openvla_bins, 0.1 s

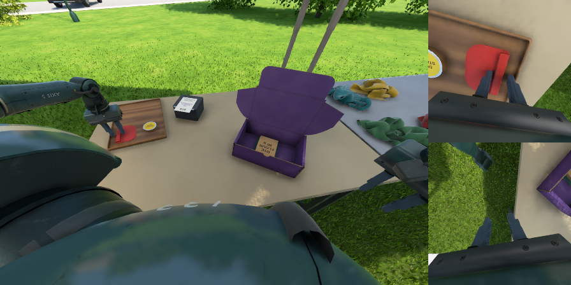R 354 116 307, 0 66 75, -40 -69 60, 36. L -430 -46 632, -1 65 76, -94 24 -22, 32. Base. Head 26 49. Camera 470, 0 -66 -75

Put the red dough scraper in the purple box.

128 128 128 128 128 128 83 128 128 129 128 128 128 75 128 128 128 128 128
